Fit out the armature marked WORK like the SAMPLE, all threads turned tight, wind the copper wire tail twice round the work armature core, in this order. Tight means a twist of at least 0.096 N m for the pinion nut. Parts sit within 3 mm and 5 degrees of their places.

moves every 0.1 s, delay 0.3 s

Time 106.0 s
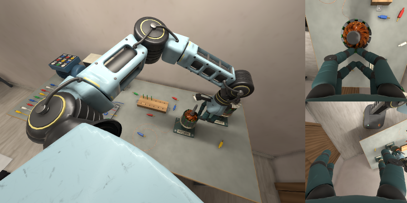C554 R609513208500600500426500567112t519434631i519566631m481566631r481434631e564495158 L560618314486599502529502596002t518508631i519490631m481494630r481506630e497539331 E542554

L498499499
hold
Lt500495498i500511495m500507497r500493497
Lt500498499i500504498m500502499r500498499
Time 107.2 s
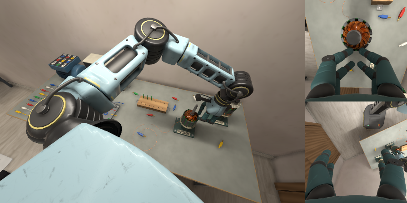C554 R609513208500600500426500567112t519434631i519566631m481566631r481434631e564495157 L560618314486599502529502596014t518515631i519485631m481487631r481512631e497539331 E542554

L499497500m500499500r500501500
L499493501
L499489503
L503485512i500501500
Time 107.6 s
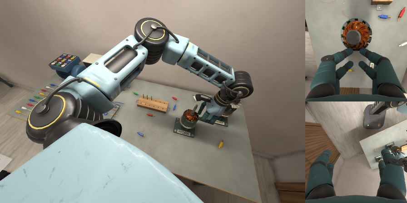C554 R609513208500600500426500567112t519434631i519566631m481566631r481434631e564495158 L560618314486599502529502596014t518515631i519485631m481485631r481514631e497539331 E542554

L507485523
L510489538
L509496549
L496505554
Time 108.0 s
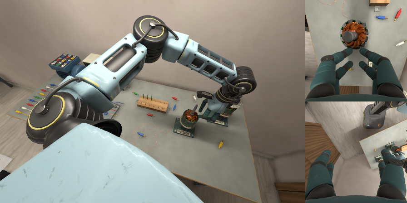C554 R609513208500600500426500567112t519434631i519566631m481566631r481434631e565495158 L561613318486599502529502596014t518515631i519485631m481485631r481515631e496538331 E542554

L479512552501501499500
L457517546
L440520538
L429521533501500499500
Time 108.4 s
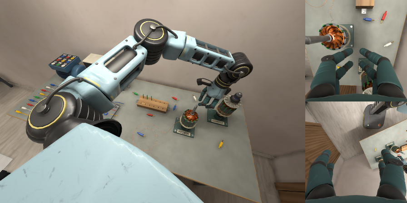C554 R609513208500600500426500567112t519434631i519566631m481566631r481434631e564495158 L561614336486599502529503596014t518515631i519485631m481485631r481515631e494541333 E542554

L426522530e437499518
L425522530
L426523529500500500500
L429523528
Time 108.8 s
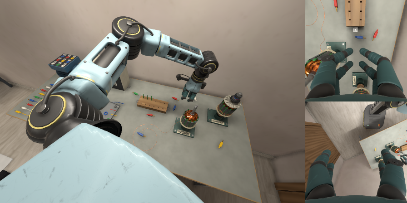C554 R609513208500600500426500567112t519434631i519566631m481566631r481434631e565495157 L542621347488599503530501595014t518515631i519485631m481485631r481515631e479541339 E542554

L434524526501500500500
L445524521e456515496
L459522515e469514496
L475518509e485513498
